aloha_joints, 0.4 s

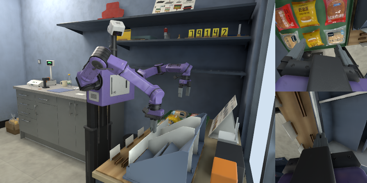R joints 125 19 43 101 -40 -65 -25, 486 -98 984, 0 0 -100, 98 18 0, 4. L joints 157 74 31 109 -37 -113 53, 440 400 1112, -1 0 -100, -17 -99 0, 94. Torso joints 811. Base. Camera 964 -866 1359, -61 78 -17, 78 62 3
[2.741, 1.296, 0.534, 1.894, -0.641, -1.968, 0.929, 1.00, 2.182, 0.340, 0.749, 1.766, -0.700, -1.141, -0.437, 0.04, 0.811, 0.000, 0.000, 0.000]

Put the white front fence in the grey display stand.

[2.742, 1.296, 0.534, 1.895, -0.642, -1.968, 0.929, 1.00, 2.161, 0.333, 0.737, 1.763, -0.725, -1.114, -0.443, 0.00, 0.811, 0.000, 0.000, 0.000]
